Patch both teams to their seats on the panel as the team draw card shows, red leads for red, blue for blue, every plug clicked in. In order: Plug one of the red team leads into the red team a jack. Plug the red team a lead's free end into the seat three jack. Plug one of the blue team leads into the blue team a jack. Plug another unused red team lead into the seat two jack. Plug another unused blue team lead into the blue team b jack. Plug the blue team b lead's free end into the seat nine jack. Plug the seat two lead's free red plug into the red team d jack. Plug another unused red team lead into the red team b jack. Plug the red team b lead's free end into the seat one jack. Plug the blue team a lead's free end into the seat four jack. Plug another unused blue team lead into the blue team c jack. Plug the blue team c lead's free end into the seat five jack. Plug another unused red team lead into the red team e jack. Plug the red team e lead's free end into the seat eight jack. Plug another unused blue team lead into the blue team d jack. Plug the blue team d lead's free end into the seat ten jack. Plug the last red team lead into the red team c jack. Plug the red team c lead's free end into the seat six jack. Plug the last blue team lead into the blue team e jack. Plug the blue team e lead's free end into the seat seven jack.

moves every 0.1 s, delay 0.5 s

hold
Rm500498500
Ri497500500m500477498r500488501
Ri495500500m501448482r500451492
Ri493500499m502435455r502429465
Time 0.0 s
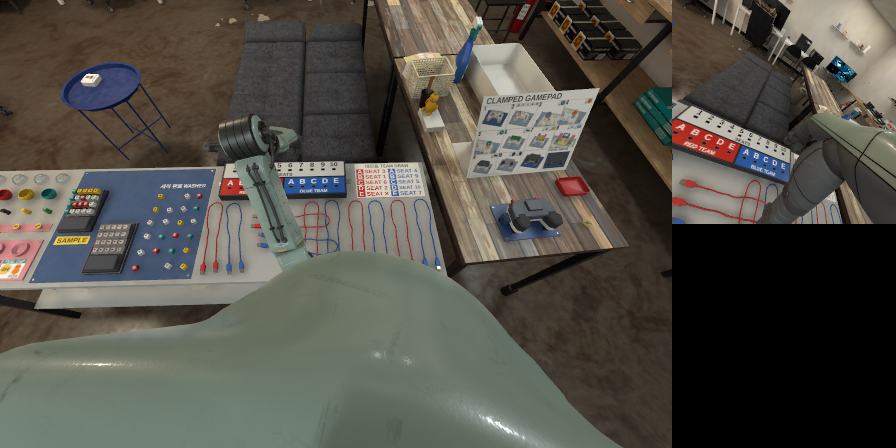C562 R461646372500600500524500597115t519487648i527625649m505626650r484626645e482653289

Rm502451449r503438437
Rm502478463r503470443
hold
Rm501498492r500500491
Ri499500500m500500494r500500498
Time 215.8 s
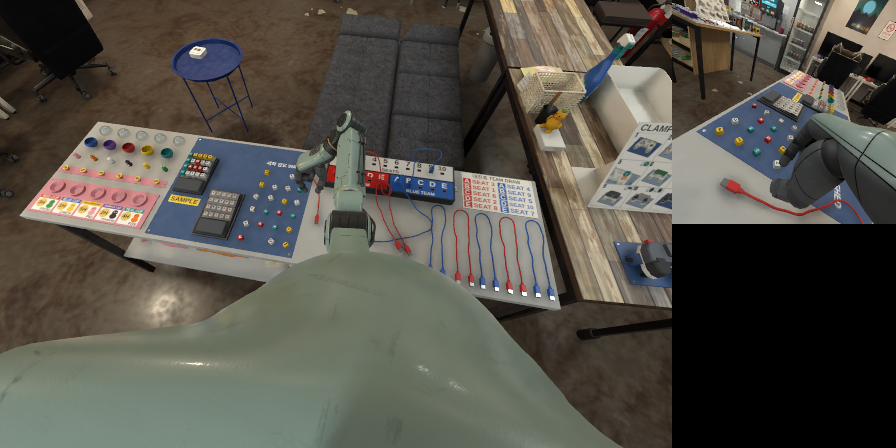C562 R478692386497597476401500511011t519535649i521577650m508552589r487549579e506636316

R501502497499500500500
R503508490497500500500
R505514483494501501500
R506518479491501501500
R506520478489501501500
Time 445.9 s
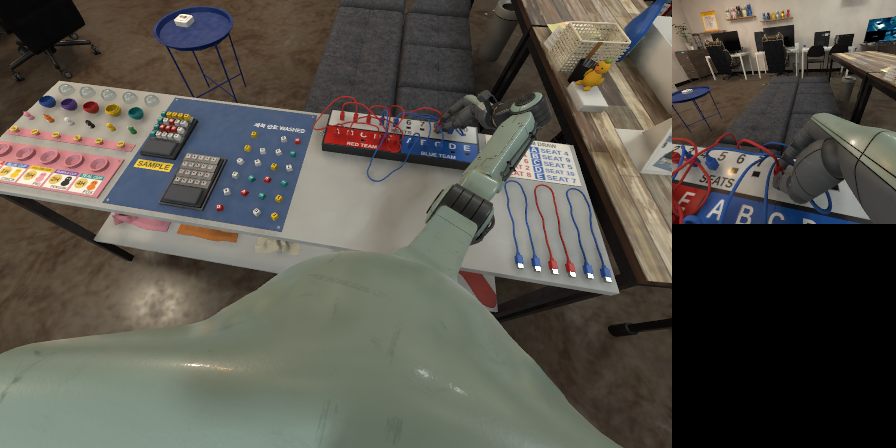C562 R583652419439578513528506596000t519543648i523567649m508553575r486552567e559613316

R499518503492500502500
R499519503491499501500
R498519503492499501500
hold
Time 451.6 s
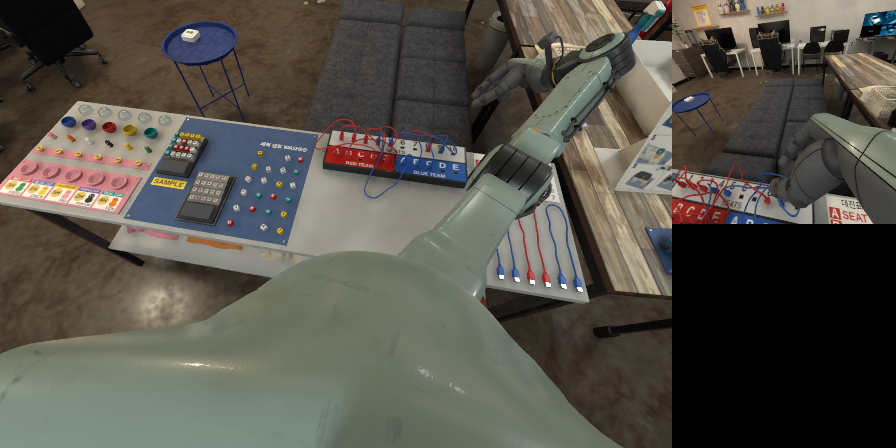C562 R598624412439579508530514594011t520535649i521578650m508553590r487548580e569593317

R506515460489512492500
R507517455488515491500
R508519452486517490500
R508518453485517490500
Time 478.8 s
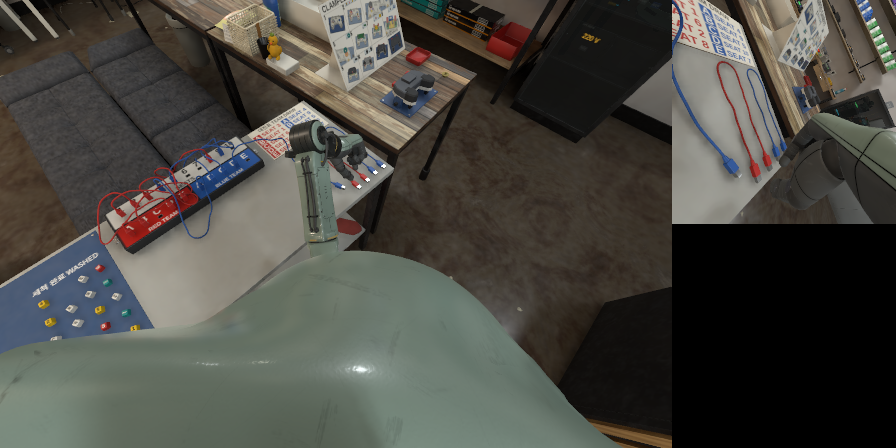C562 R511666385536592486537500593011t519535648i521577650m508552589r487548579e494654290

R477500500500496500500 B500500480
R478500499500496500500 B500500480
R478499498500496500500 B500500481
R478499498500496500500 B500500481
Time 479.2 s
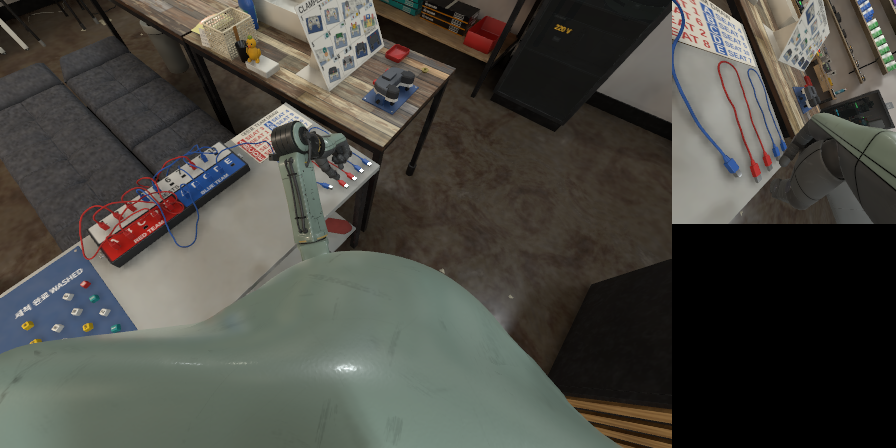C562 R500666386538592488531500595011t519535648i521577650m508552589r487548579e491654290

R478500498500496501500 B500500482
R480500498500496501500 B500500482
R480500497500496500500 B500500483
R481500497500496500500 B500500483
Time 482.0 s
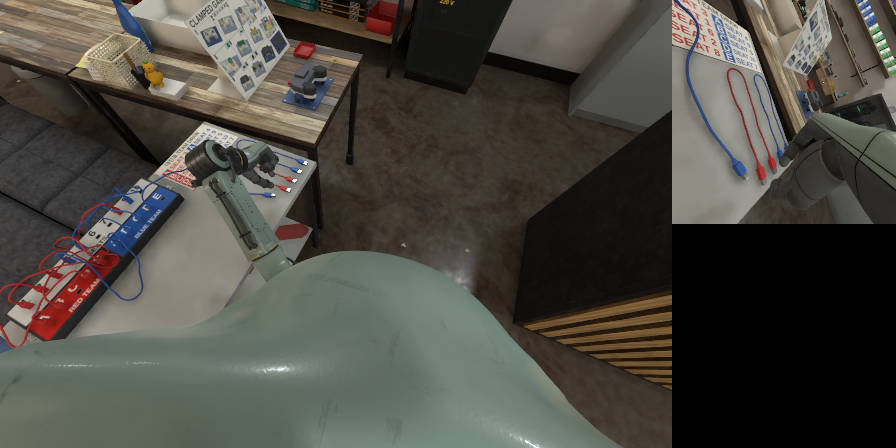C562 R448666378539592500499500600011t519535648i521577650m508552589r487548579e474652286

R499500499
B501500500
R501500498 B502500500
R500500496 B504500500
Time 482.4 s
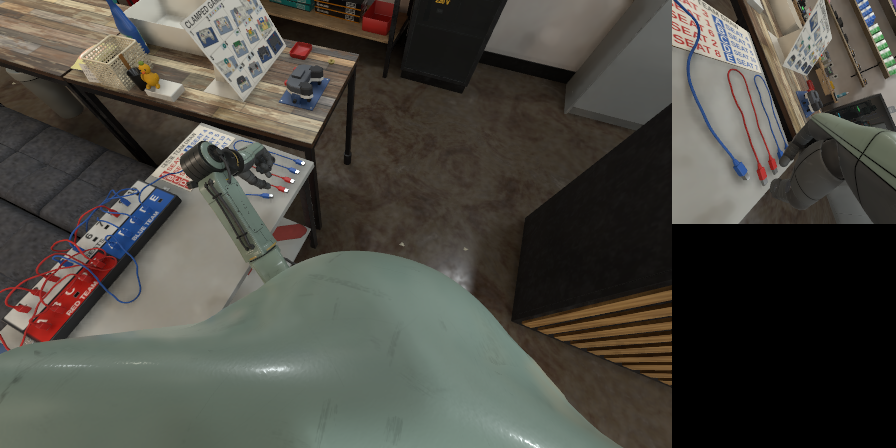C562 R446666378539592501498500600011t519535648i521577650m508552589r487548579e473652286

R499500495 B505500501
R498500494 B507500501
R498500492 B508500500
R498500490 B509500500
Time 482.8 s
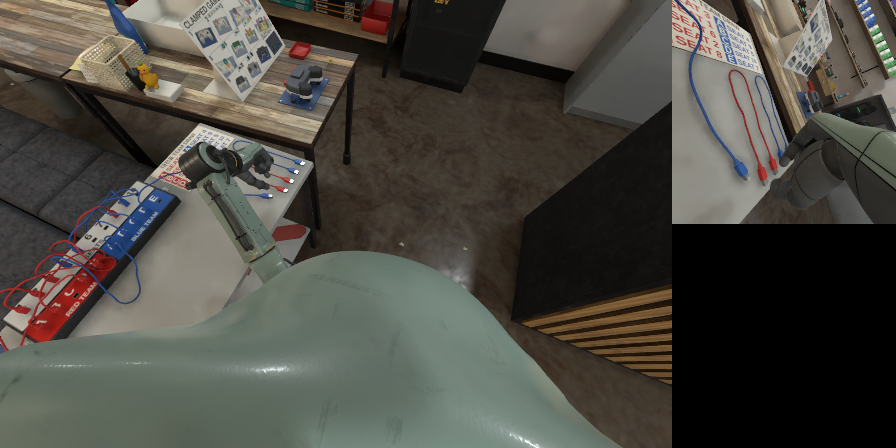C562 R446666377539592501497500600011t519535648i521577650m508552589r487548579e473652286

R498500489 B510500500
R498500489 B512500500
R497500488 B513500500
R497500487 B514500500
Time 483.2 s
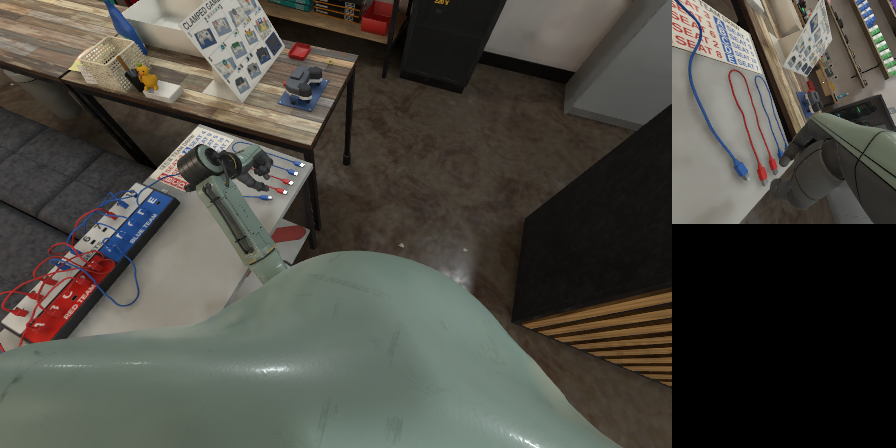C562 R445666375539592501497500600011t519535648i521577650m508552589r487548579e473653284

R497500486 B514500500
R497500485 B515500500
R496500485 B516500500
R497501485 B516500500
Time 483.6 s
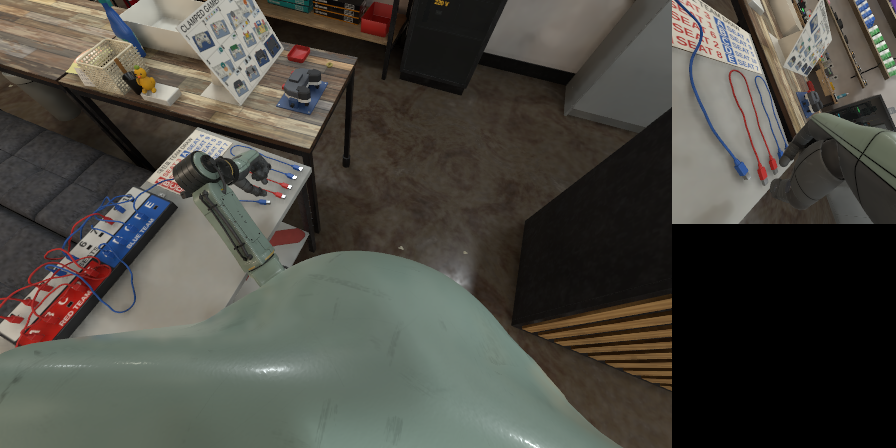C562 R444666371539592501497500600011t519535648i521577650m508552589r487548579e474654282

R497501485 B516500500
R496499484 B516500500
R496499484 B516500500
R496500485 B515500500
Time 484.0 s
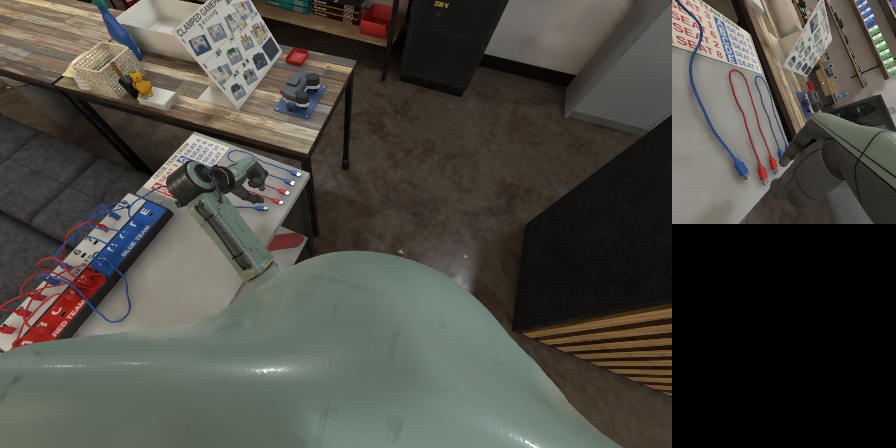C562 R443666364539592501497500600011t519535648i521577650m508552589r487548579e474655278

R497501485 B515500500
R497500485 B515500500
R497500486 B515500500
R497500487 B514500500
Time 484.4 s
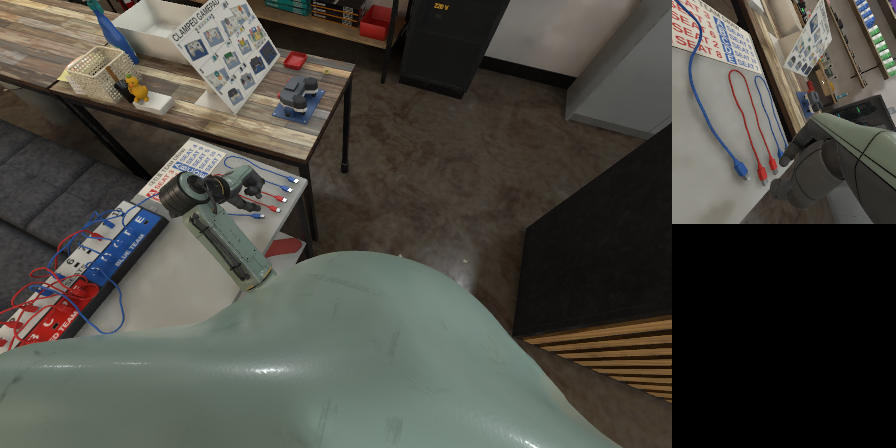C562 R441666357539592501497500600011t519535648i521577650m508552589r487548579e475657274

R497500488 B512500500
R497500489 B511500500
R498500490 B510500500
R498500492 B509500500
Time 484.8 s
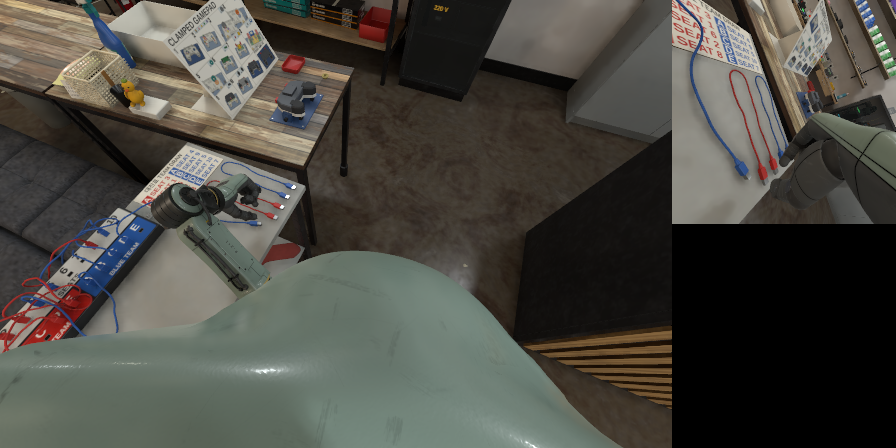C562 R439666350539592501497500600011t519535648i521577650m508552589r487548579e475658271

R498500493 B508500500
R499500493 B507500500
R499500494 B505500500
R499500496 B504500500
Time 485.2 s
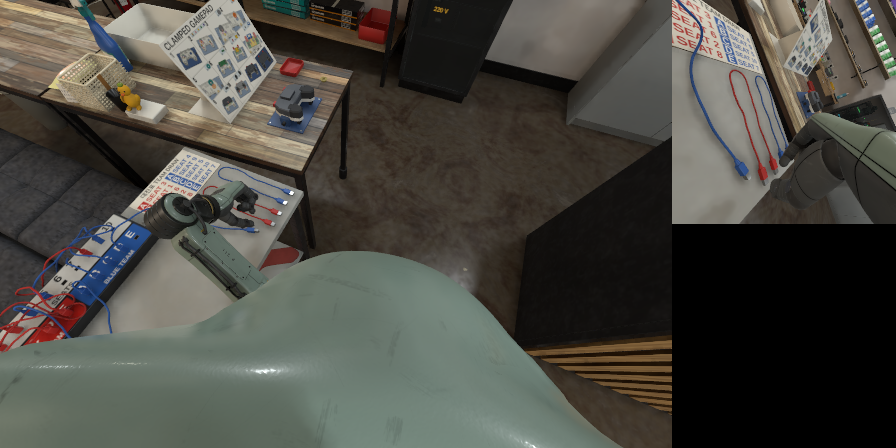C562 R438666345539592501497500600011t519535648i521577650m508552589r487548579e476658268

hold
hold
R501499501
B500500501
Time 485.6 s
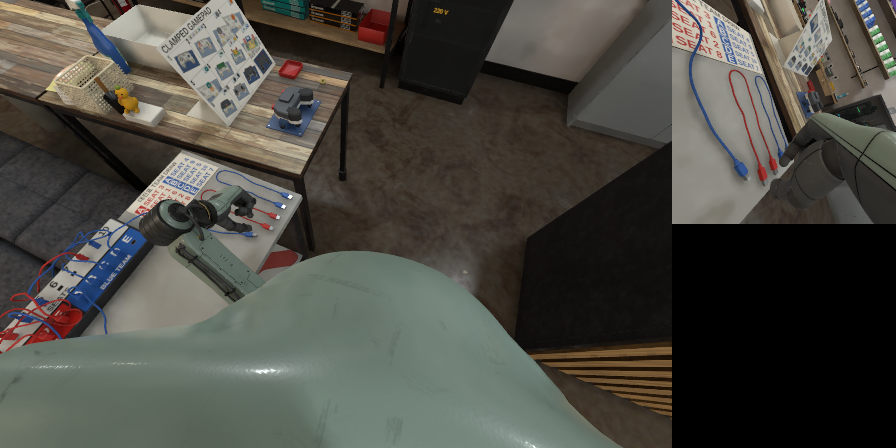C562 R437666341539592501497500600011t519535648i521577650m508552589r487548579e476659266

R501500501 B500500502
B500500503
R502500501500501500500 B500500504
B500500505
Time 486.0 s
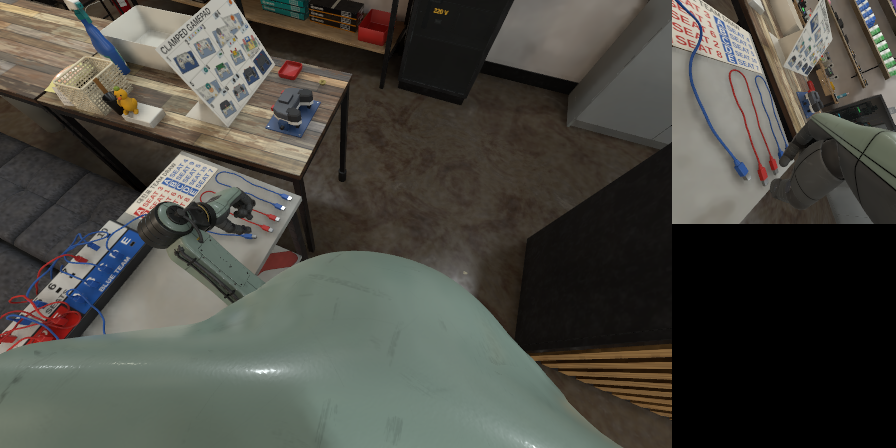C562 R437667340539592501497500600011t519535648i521577650m508552589r487548579e476659266

R502500501 B500500505
R504500502500501500500 B500500505
R505500502 B500500506
R504500502500501500500 B500500507
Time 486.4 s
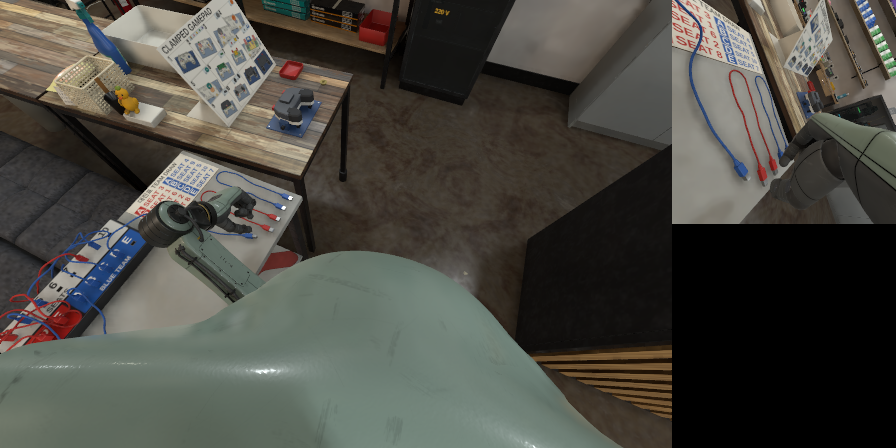C562 R437666341539592501497500600011t519535648i521577650m508552589r487548579e476659266

R504500502500501500500 B500500508
R505500503500501500500 B500500508
R506500503500502500500 B500500508
R507500503 B500500509
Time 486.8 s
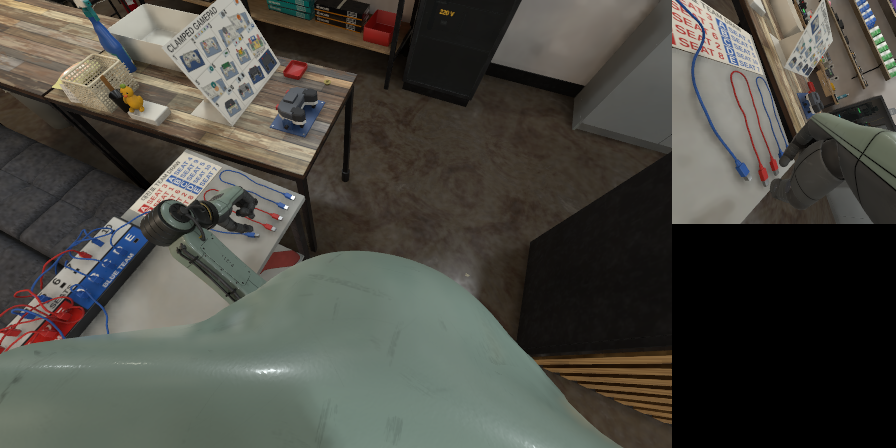C562 R438666342539592500498500600011t519535648i521577650m508552589r487548579e477659266

R507500504500502500500 B500500510
R507500504 B500500511
R508499504500502500500 B500500511
R509500504500502500500 B500500512
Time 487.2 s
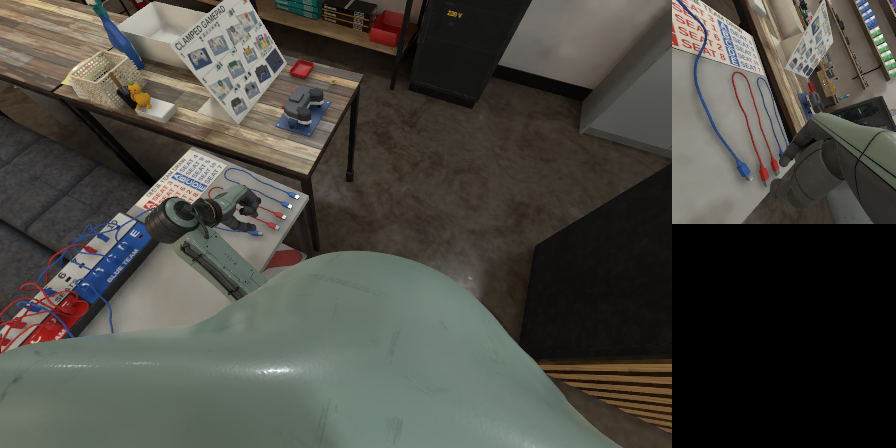C562 R441666343539592500500500600011t519535648i521577650m508552589r487548579e477659267

R509500504501502500500 B500500513
R509500504501502500500 B500500513
R510499504500503500500 B500500513
R511500504500503500500 B500500514
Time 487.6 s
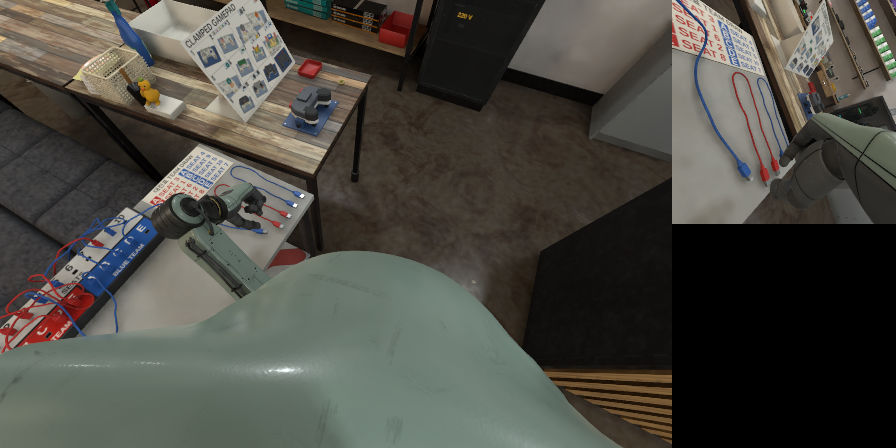C562 R444666344539592498503501600011t519535648i521577650m508552589r487548579e478659267

R511500505500503500500 B500500515
R512500505500503500500 B500500515
R512500505500503500500 B500500516
R513500504500503499500 B500500517
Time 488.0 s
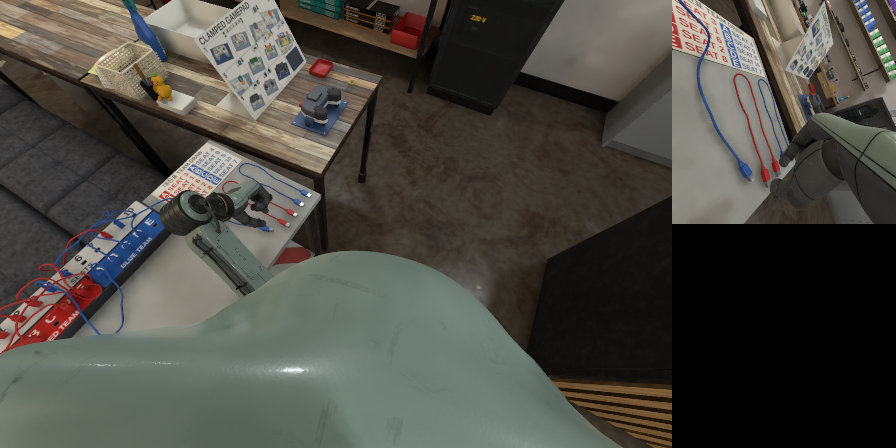C562 R448666346539592498506500600011t519535648i521577650m508552589r487548579e480659267

R514500504500503499500 B500500517
R514500505500503500500 B500500517
R514500505500503500500 B500500518
R515500504500503500500 B500500518
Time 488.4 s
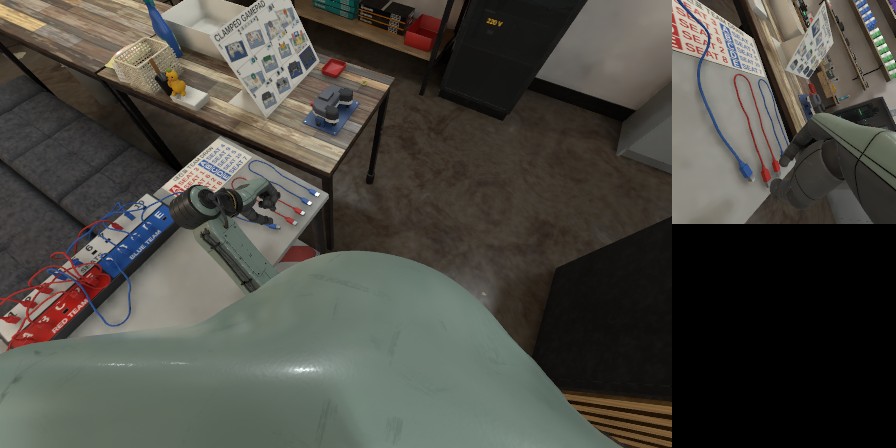C562 R453666348538592496511500599011t519535648i521577650m508552589r487548579e481660268

R515500504500504500500 B500500519
R516500505500504500500 B500500519
R516499505500503499500 B500500520
R517499504500504499500 B500500520
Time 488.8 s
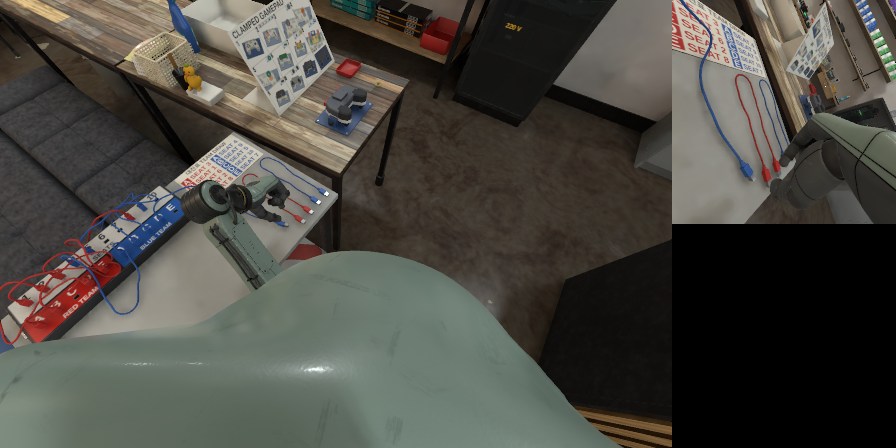C562 R459666350538592494515500599011t519535648i521577650m508552589r487548579e482660269

R517500504500504500500 B500500521
R517500504500504500500 B500500521
R518500503501504500500 B500500521
R519500503501504500500 B500500521
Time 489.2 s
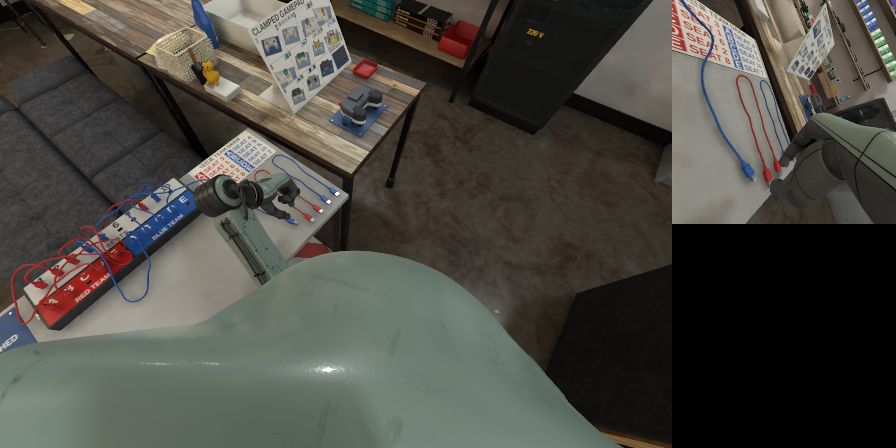C562 R466667352538592491521501598011t519535648i521577650m508552589r487548579e484660269

R519500503500504499500 B500500522
R519500503500504499500 B500500523
R519500503500505500500 B500500523
R520500502500505500500 B500500523
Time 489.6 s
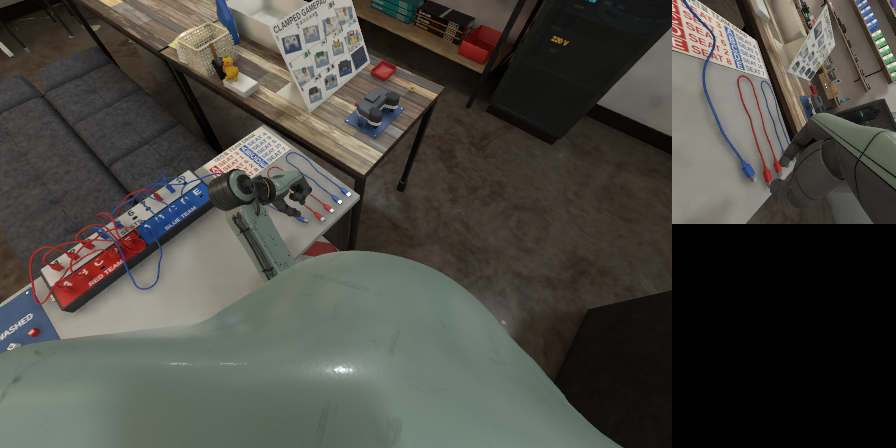C562 R473666353537592489527501596011t519535648i521577650m508552589r487548579e486660270

R520500502500504500500 B500500523
R520500502500504500500 B500500523
R521499501500505499500 B500500523
R521500500500505499500 B500500524
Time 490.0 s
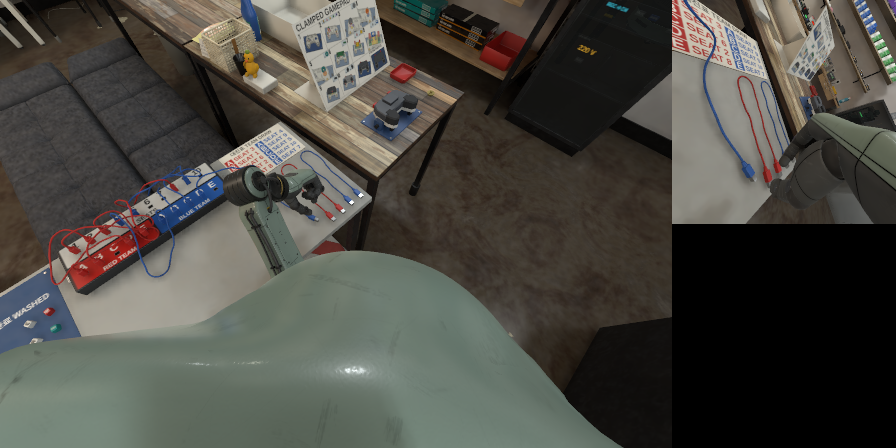C562 R482666355537592487533500594011t519535648i521577650m508552589r487548579e489660270

R521500500500505500500 B500500524
R521500500500505500500 B500500524
R521500500500505499500 B500500524
R521500500500504499500 B500500525
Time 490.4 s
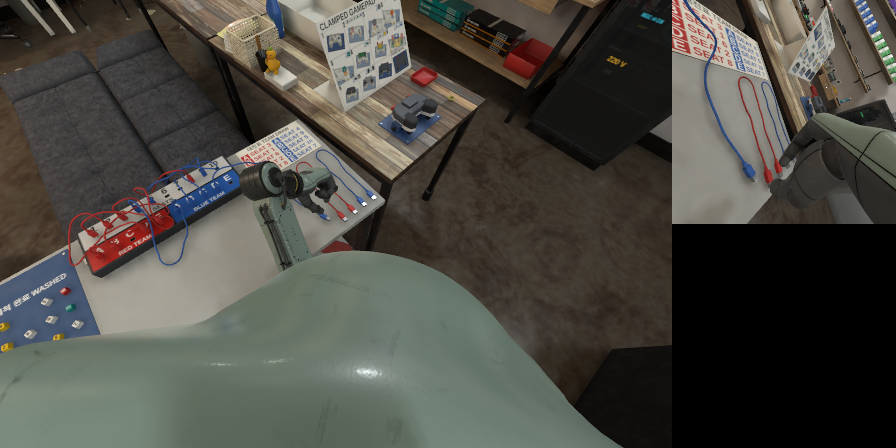C562 R491666355535592484539501592011t519535648i521577650m508552589r487548579e491661270

R521500499500504500500 B500500525
R522499498500505500500 B500500525
R522499498500505499500 B500500524
R522500498500505499500 B500500524
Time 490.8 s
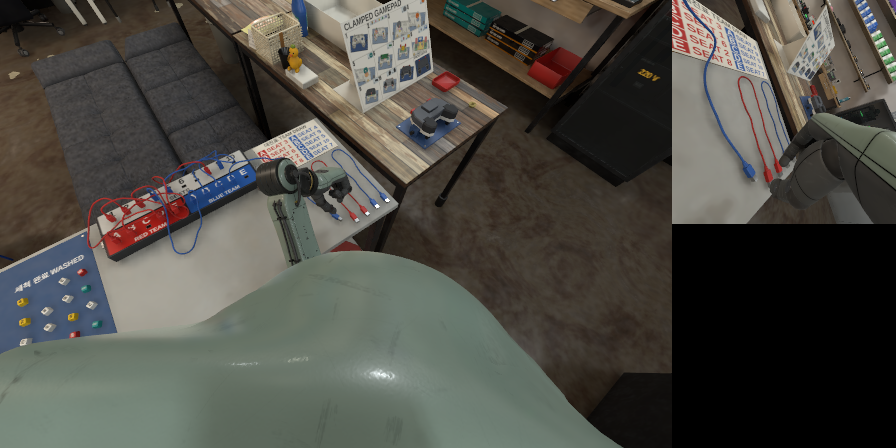C562 R500666355534592481547501588011t519535648i521577650m508552589r487548579e493661271

R522500498500505500500 B500500525
R522500497500505500500 B500500525
R521500496500505500500 B500500525
R522500496500505499500 B500500525
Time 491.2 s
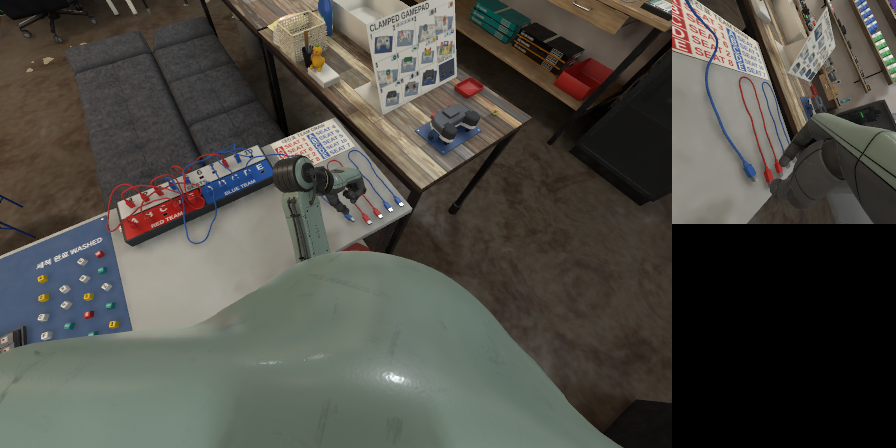C562 R510666355533592479553501585011t519535648i521577650m508552589r487548579e495661271

R522500496500505499500 B500500525
R521500495500505500500 B500500524
R521499494500505500500 B500500524
R522499494500505499500 B500500525
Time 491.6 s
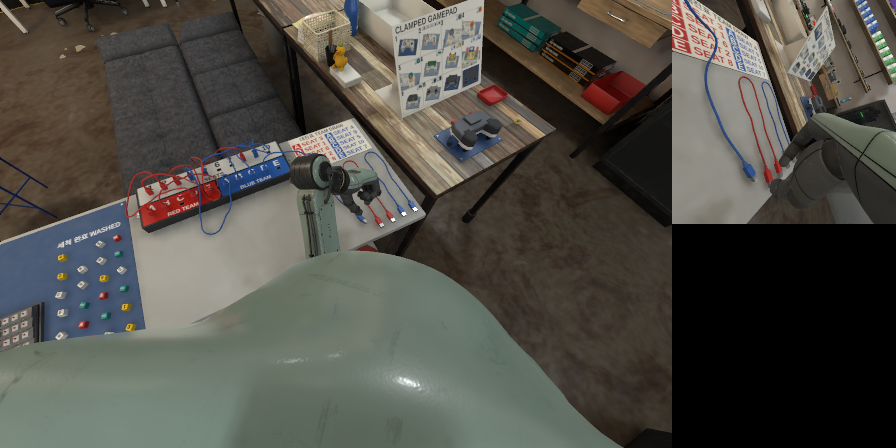C562 R520666353531592476559501580011t519535648i521577650m508552589r487548579e498661271

R521500494500505499500 B500500525
R520500494500505500500 B500500524
R521500493500505500500 B500500524
R521500493500505499500 B500500524
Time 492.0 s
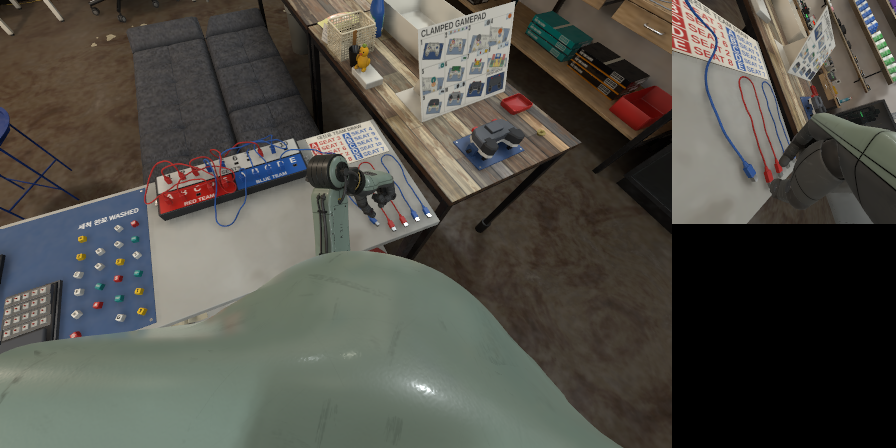C562 R530666351528592474566501575011t519535648i521577650m508552589r487548579e500661270

R520500492500504499500 B500500524
R519500492500504500500 B500500523
R520500492500505500500 B500500523
R520500492500505500500 B500500523
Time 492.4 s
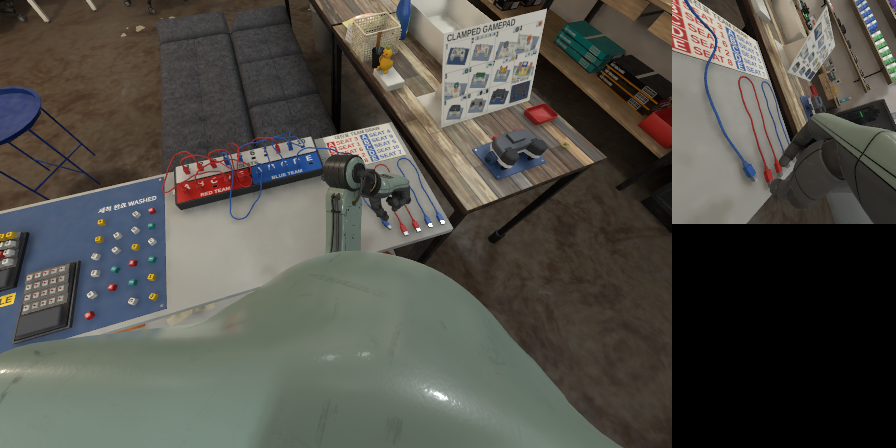C562 R539666348527592472571501570011t519535648i521577650m508552589r487548579e502661270

R518500491500505499500 B500500523
R518499491500504499500 B500500522
R518500491500504500500 B500500522
R518500491500505500500 B500500522
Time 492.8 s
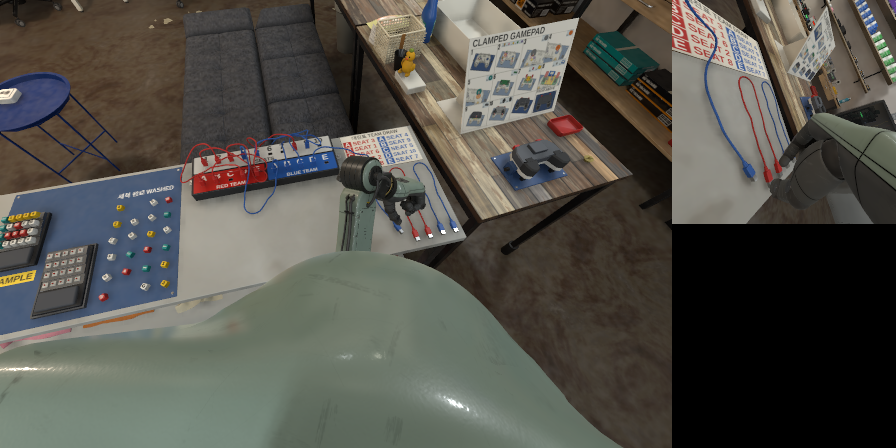C562 R548666345525592470576501565011t519535648i521577650m508552589r487548579e504661270

R517500491500505499500 B500500521
R517500490500504499500 B500500521
R516500490500504500500 B500500521
R516500490500504500500 B500500520
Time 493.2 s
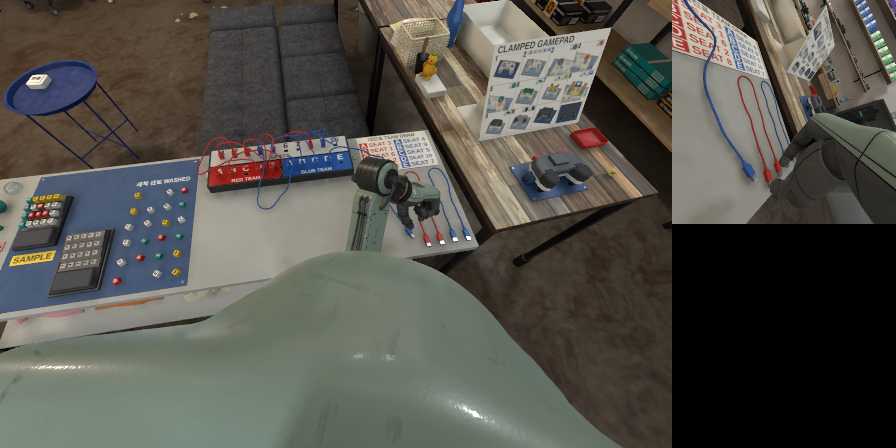C562 R556666340523592468581500559011t519535648i521577650m508552589r487548579e506661269

R516500490500504500500 B500500520
R515500490500504500500 B500500520
R514499490500504499500 B500500519
R514499490500504499500 B500500518
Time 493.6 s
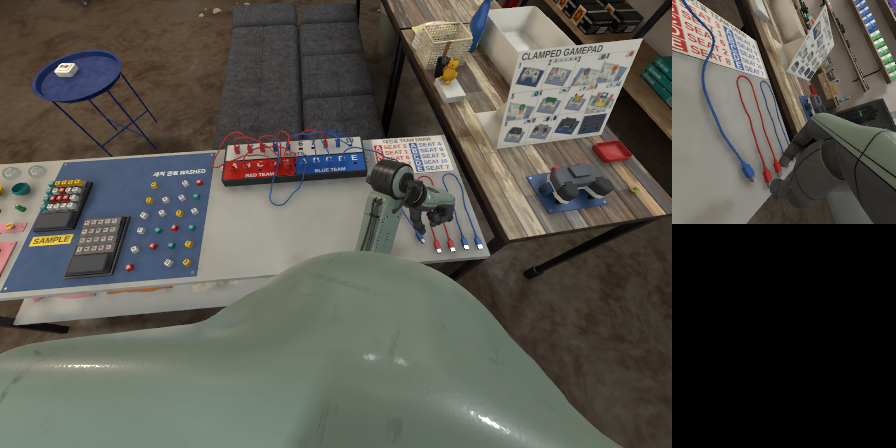C562 R564666336521592467585500553011t519535648i521577650m508552589r487548579e508661268

R514500490499504500500 B500500518
R513500490499504500500 B500500518
R512500490500504500500 B500500517
R512500490500503499500 B500500516
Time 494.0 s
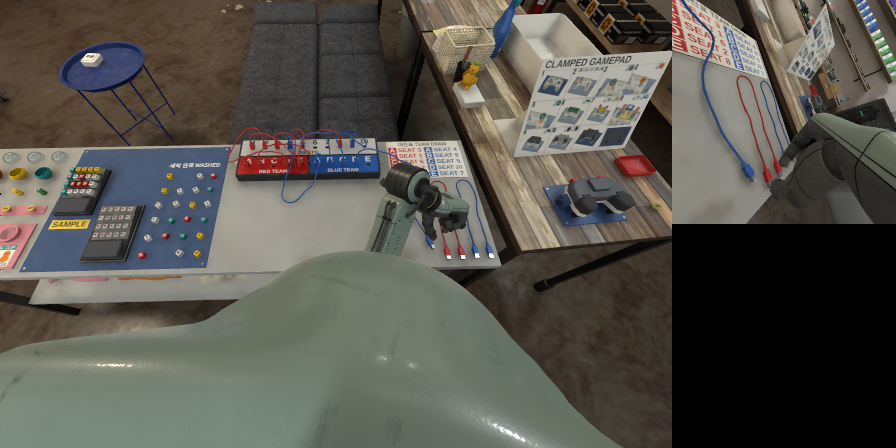C562 R571667332518592466588501548011t519535648i521577650m508552589r487548579e510661268

R512500490500503499500 B500500516
R512500490500503500500 B500500516
R511500491500503500500 B500500515
R510500491500503500500 B500500514
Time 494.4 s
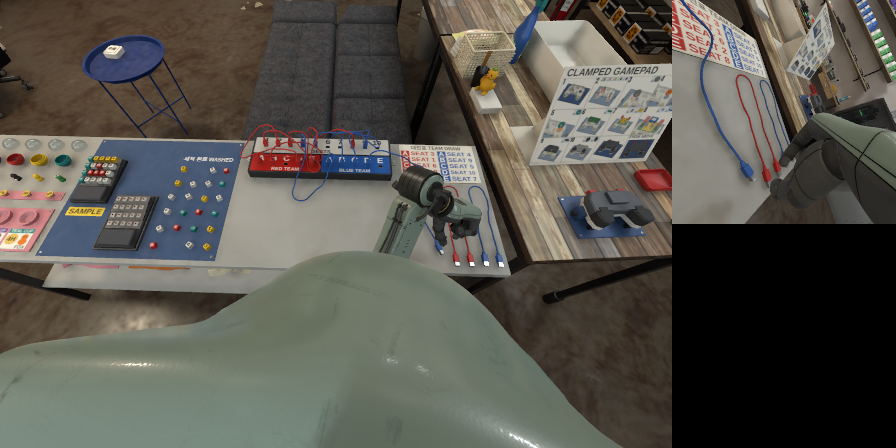C562 R578666326516592464591501541011t519535648i521577650m508552589r487548579e511661268

R510499491500503500500 B500500513
R509499491500503500500 B500500513
R509500492500503499500 B500500513
R508500493500503499500 B500500512
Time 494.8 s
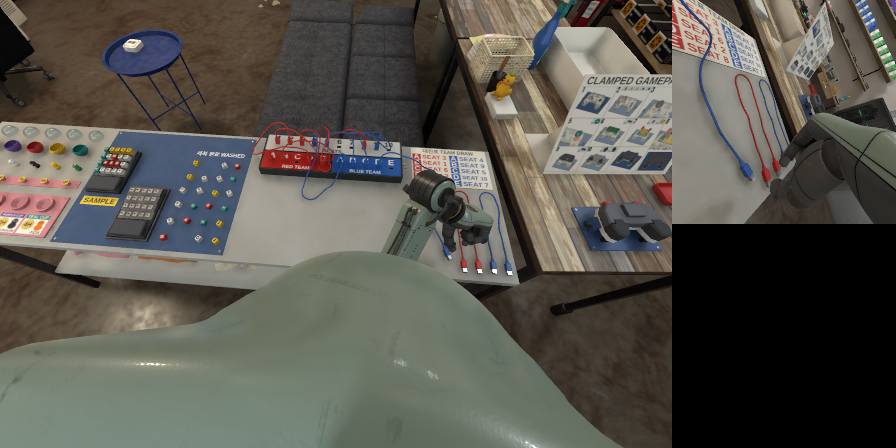C562 R582666322514592464593500537011t519535648i521577650m508552589r487548579e513661267

R507500492500502500500 B500500511
R508500492500502500500 B500500511
R507500493500502500500 B500500511
R506500493499502500500 B500500510
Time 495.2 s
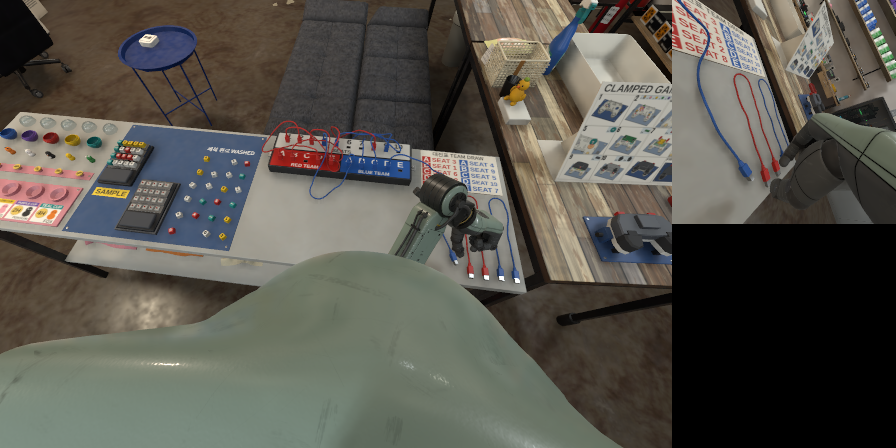C562 R587666318512592463594501533011t519535648i521577650m508552589r487548579e514661267

R506500493499502500500 B500500508
R506500493500502500500 B500500508
R506500494500502500500 B500500508
R505500495500502500500 B500500507
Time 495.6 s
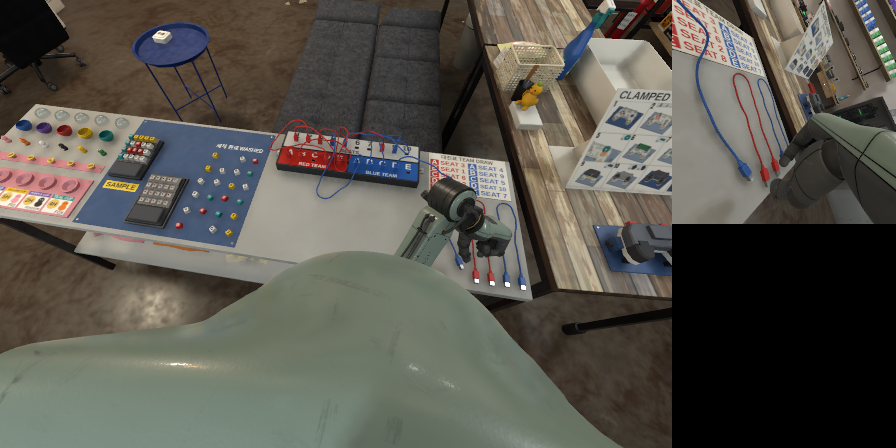C562 R590666315511592463596500529011t519535648i521577650m508552589r487548579e515661266

R504500495500502500500 B500500506
R504500495 B500500505
R504499496500501499500 B500500505
R503500496 B500500504
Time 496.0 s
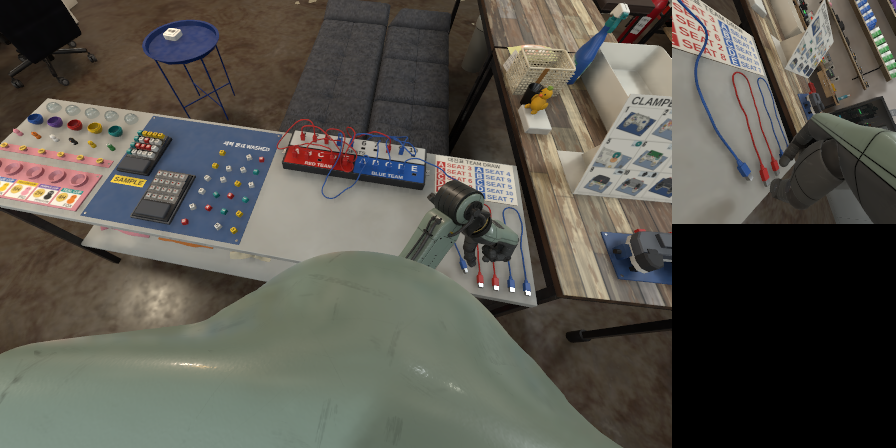C562 R593666311510592462596501526011t519535648i521577650m508552589r487548579e516661266

R503500496500501500500 B500500504
R502500497
R502500498500501500500 B500500502
R502500498
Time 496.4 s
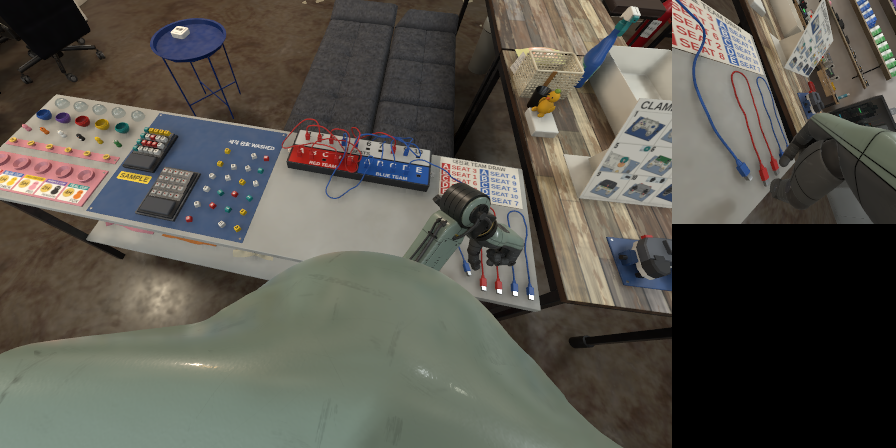C562 R595666309509592462597501524011t519535648i521577650m508552589r487548579e517661265

hold
R501500499
R501500499500501500500
hold
